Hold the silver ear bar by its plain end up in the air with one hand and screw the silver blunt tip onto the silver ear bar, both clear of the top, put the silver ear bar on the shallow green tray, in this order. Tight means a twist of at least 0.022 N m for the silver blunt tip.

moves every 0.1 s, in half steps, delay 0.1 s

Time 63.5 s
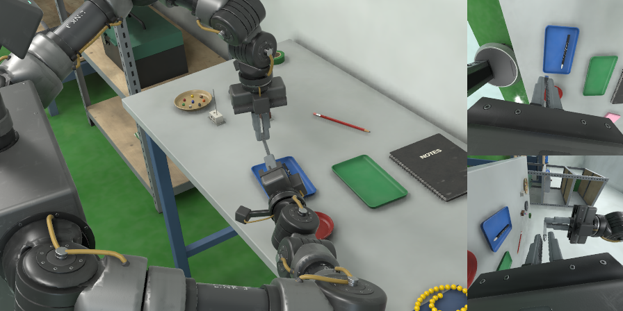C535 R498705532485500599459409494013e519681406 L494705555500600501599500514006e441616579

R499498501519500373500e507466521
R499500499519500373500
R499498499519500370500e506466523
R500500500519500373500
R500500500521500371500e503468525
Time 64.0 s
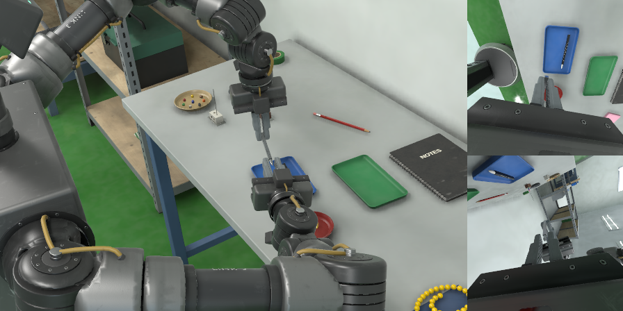C535 R498704532485500599401497485013e521673411 L494705555500600501599500514006e441616579

R500500500521500374500
R499498501518500385500
R500500500514502409496e500478520
R500500500508500443500
hold
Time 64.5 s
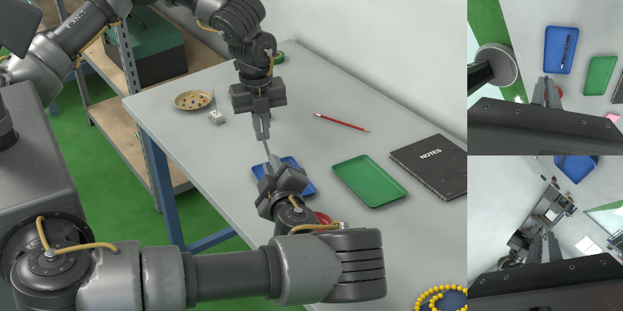C535 R498704533486499599444583492013e521667417 L494705555500600501599500514006e441616579

R500500500501500496497
hold
hold
hold
hold
R500500500494500534500
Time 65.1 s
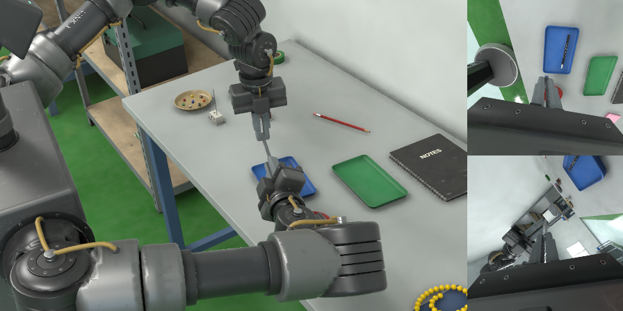C535 R498704533485499599453588494005e521666418 L494705555500600501599500514006e441616579

R500500500487500569500
R500500500483500602500e500522480
R499500499482500617500
R499500499482500626500e497532477
R500500500481500627500
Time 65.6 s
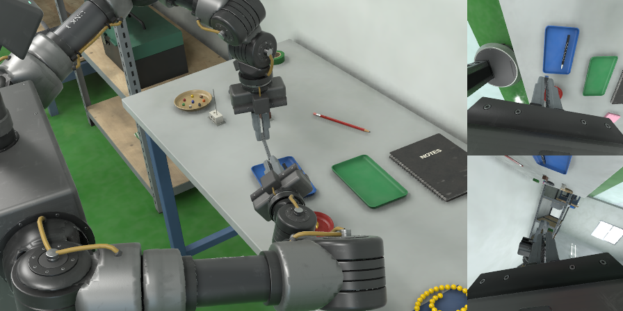C535 R498705533486500599411544487005e521670414 L494705555500600501599500514006e441616579

R500500500482498629500e496530479
R500500500481500630500
R500500500481500630500
R499500499479500629500e493530482
R499500499479500629500
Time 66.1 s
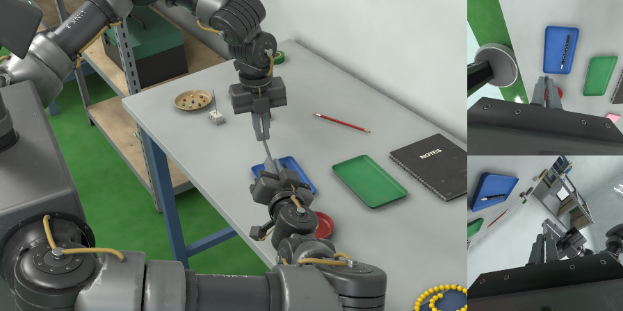C535 R498705533486499599422439488005e520678408 L494705555500600501599500514006e441616579

R499500499481498627500
R500500500482498629500e490532484
R500500500481500627500
R500498500479500629500
R499498499479500629500e489530489
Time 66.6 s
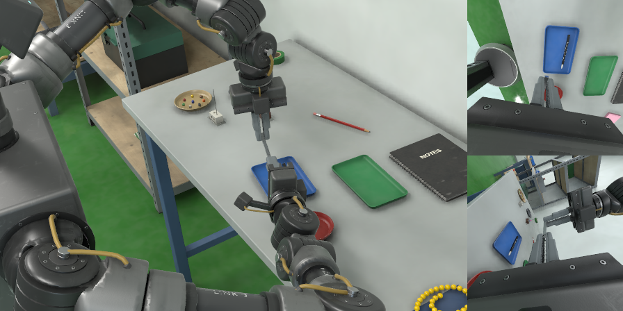C535 R498705533485499599520402502005e517686404 L494705555500600501599500514006e441616579

R499500499481500630500
R500500500482500629500
R500500500481500630500e484532493
R500498500481498627500
R500498500481498630500e486528494
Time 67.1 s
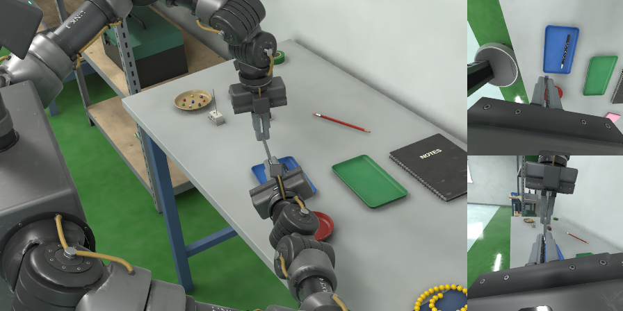C535 R498705533486500599596476514005e514695402 L494705555500600501599500514006e441616579

R499500501482500629500
R500500500481500627500e482530496
R499500499481500627500
R500498500481500630500e482528499
R500500500482500626500
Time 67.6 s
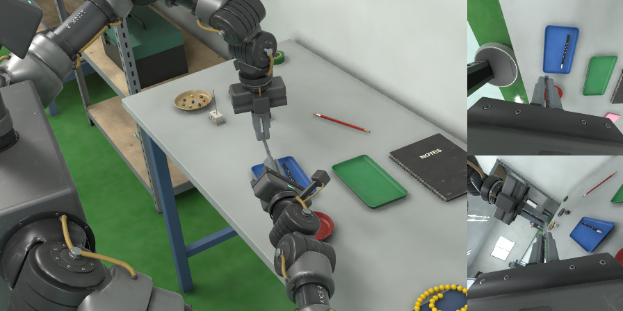C535 R498704533485500599563577510005e509702400 L495705555500600500599500515006e441616579

R500498500485500612500
R500500500488500592510
R500500500492500557508
hold
hold
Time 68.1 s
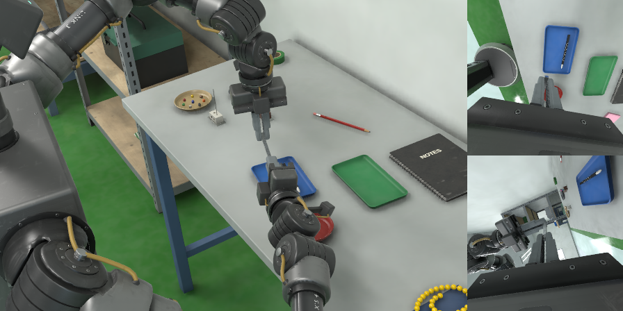C535 R498704533486499599483598498005e505709401 L494705555500600501599500515006e441616579

hold
hold
hold
hold
R499500499504500467500e513484499
R500500500510500431500
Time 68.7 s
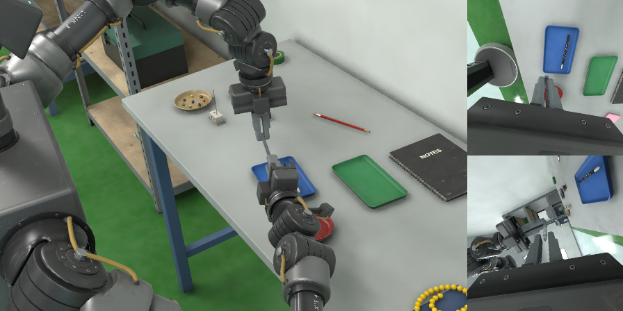C535 R498705533486499599483598498013e505709401 L494705555500600501599500514006e441616579

R500498500515500400500
R500500500518500383500e518472499
R500500500519500373500
R500500500519500373500e521466501
R500500500519500373500
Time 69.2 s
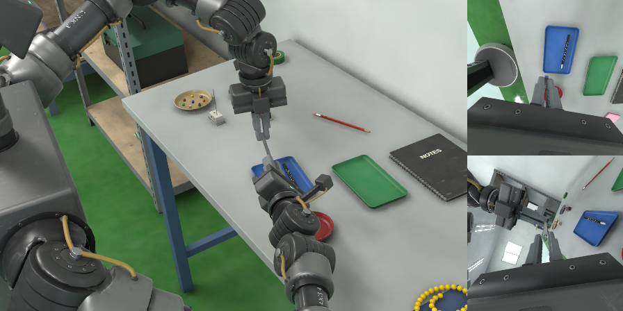C535 R498704533485499599568573511013e509702401 L494705555500600501599500514006e441616579

R500498500519502370500e521464504
R500500500519502373500
R499500499519500370500
R499500499518500371500e516466507
R500498500519500370500
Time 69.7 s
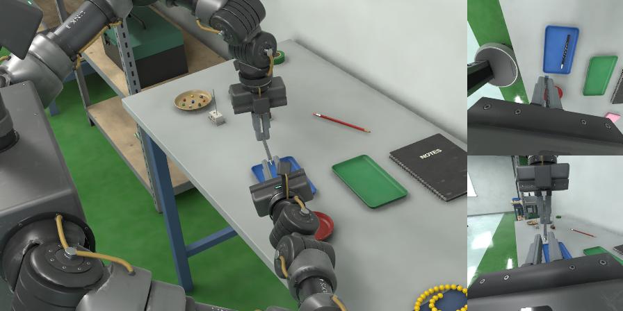C535 R498704533485500599594470514013e514695402 L494705555500600501599500514006e441616579

R500498500519500370500e516464513
R499500501519500373500
R500500500521500371500e514464514
R500502500519500373500
R500500500519502373500
